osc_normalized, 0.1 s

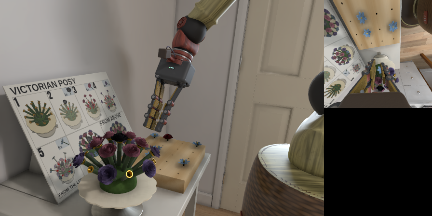R 459 -7 180, 25 38 -89, -91 41 -8, 16. Base. Camera 368 641 390, 11 -96 -25, -99 -13 7

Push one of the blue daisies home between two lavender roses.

[0.004, -0.080, -0.020, -0.104, 0.026, 0.047, 0.36, 0.000, 0.000, 0.000]
